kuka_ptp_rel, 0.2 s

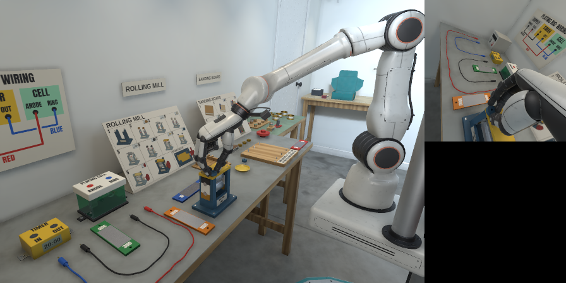R joints -36 -4 123 22 29 -49, 446 363 162, 2 4 -100, 58 81 5, 7, tips 14 55 175, 34 87 177, 9 80 176, -15 61 79, -31 60 72. Torso joints 498. Base. Camera -60 928 527, 63 -70 -33, -74 -67 0

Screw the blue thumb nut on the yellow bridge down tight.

PTP_REL {A1 -2.28, A2 -1.21, A3 1.45, A4 -10.55, A5 -3.94, A6 18.41}
GRIP(0.2)
